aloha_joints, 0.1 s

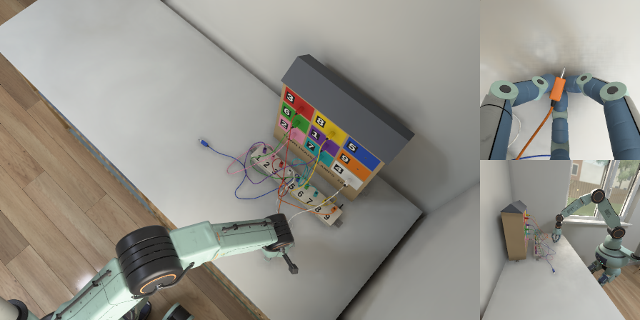R joints 29 29 96 10 40 -163, 460 -263 16, 10 -3 -99, -59 80 -9, 8, tips 0 -13 146, 9 7 144, -9 5 144. Torso joints 166. Base. Camera 191 -310 1284, 32 21 -92, 58 -81 1
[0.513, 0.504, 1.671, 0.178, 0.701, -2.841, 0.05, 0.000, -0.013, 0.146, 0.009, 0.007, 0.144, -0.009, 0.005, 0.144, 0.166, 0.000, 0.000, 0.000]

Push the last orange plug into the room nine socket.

[0.512, 0.513, 1.671, 0.180, 0.694, -2.842, 0.05, 0.000, -0.014, 0.146, 0.010, 0.007, 0.144, -0.010, 0.006, 0.145, 0.166, 0.000, 0.000, 0.000]
